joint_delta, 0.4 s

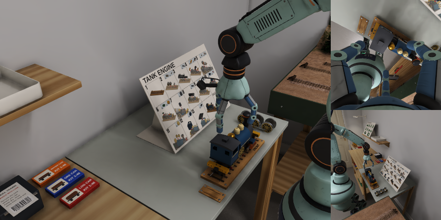R joints 28 -15 134 4 52 83, 233 -125 207, 0 -2 -100, -39 -92 2, 104, tips 0 -60 146, 52 30 146, -52 30 146. Torso joints 243. Base. Camera 191 708 744, 24 -82 -52, -96 -26 -3

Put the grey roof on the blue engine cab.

R505479471497553500501t500501500i501501500m500500500 B500500500
